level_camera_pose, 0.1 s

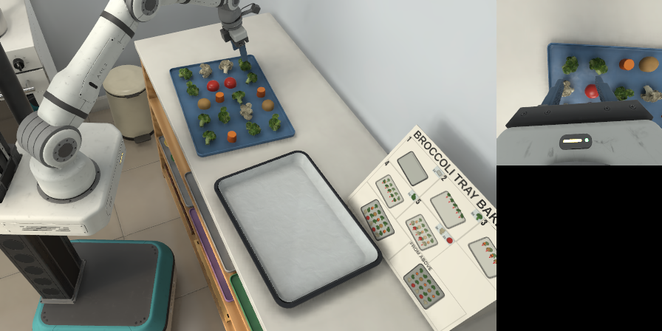R 5 923 1261, 21 97 11, 45 0 -89, 62. Base. Camera 1030, 3 78 63, 100 -4 0
R501731565521597511545500411062 B500500500

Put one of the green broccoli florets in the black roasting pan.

R502734573522597512547500412062
